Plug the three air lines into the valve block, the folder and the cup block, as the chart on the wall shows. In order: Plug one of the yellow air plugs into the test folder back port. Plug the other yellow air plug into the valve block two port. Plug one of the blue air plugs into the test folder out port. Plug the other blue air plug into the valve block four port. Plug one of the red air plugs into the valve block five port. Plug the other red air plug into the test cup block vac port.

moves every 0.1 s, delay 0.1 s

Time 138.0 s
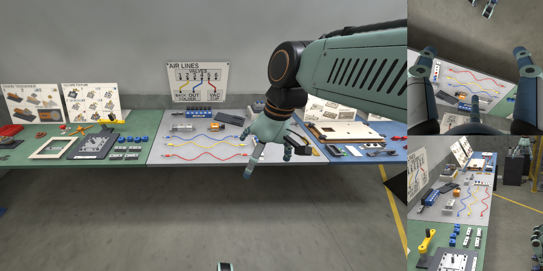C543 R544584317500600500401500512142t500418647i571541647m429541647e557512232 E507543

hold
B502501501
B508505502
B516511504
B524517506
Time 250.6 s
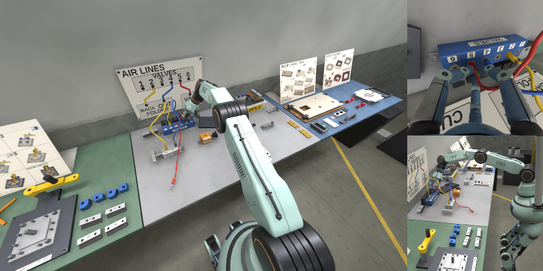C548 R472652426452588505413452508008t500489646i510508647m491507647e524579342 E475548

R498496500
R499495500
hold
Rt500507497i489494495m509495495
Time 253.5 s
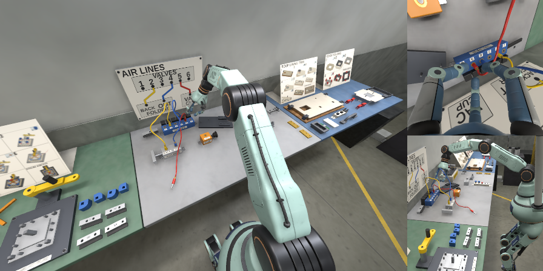C548 R486634413456590493415462537028t500478647i520511646m481511646e531556333 E475548

R511504470486512496500
R511505470486512495500
R510505470486512495500
R510504470486512495500
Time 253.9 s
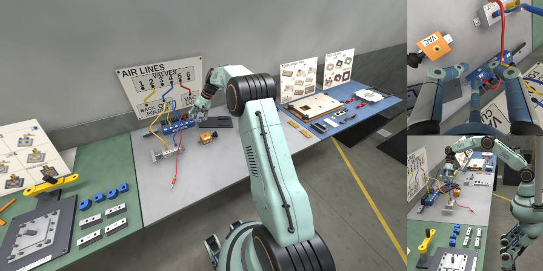C548 R491636399460590483423477559028t500478647i519511646m481511646e532550329 E475548

R510504470487513494500
R509504469487512493500
R506504469487512493500
R503504469487512493500
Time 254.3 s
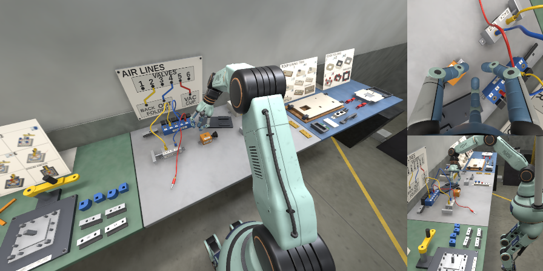C548 R495638385464589472434497575028t500478647i519511646m481511646e533544325 E475548

R499503468487512493500
R495502469487512493500
R490502470487512492500
R487502471488512492500
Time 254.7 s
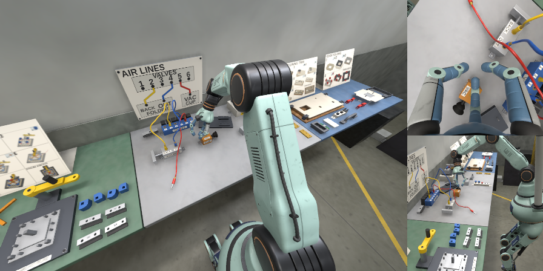C548 R494639371467586462451518585028t500478647i519511646m481511646e531541321 E475548

R484501472488511491500
R482500474488511491500
R480501474488511491500
R479502475489511491500
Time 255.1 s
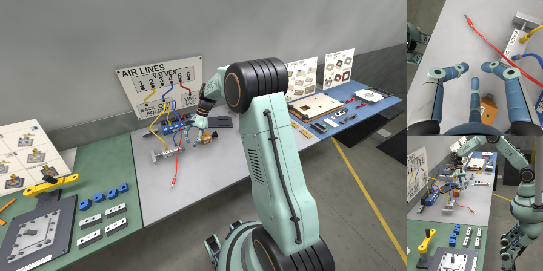C548 R487639359471583452470539587028t500478647i519511646m481511646e526539319 E475548

R480505476489511490500
R481508476488511490500
R481511477489511490500
R482514478489511489500
